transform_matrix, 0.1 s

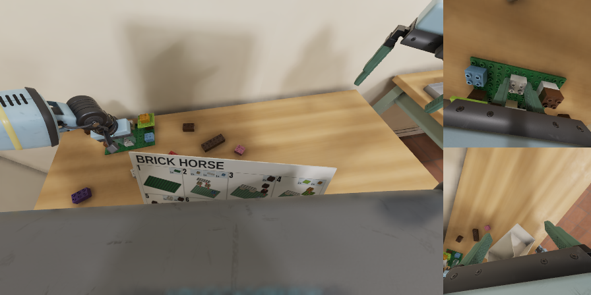R 399 -340 351, 0 0 -100, -65 -76 0, 110. L 531 350 26, 20 4 -98, -19 98 0, 31. Base. Head -3 60. Camera 180 -4 552, 50 -3 -87, -5 -100 0
right matrix: 0.764 -0.646 0.005 0.399 -0.646 -0.764 0.002 -0.340 0.002 -0.004 -1.000 0.351; gripper: 0.110
left matrix: -0.961 -0.191 0.200 0.531 -0.188 0.982 0.036 0.350 -0.203 -0.003 -0.979 0.026; gripper: 0.031
base: 0.000 0.000 0.000
head: -0.052 1.052

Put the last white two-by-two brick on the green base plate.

right matrix: 0.764 -0.646 0.004 0.400 -0.646 -0.764 0.002 -0.340 0.002 -0.004 -1.000 0.352
left matrix: -0.963 -0.191 0.191 0.530 -0.187 0.982 0.035 0.350 -0.195 -0.002 -0.981 0.024; gripper: 0.001
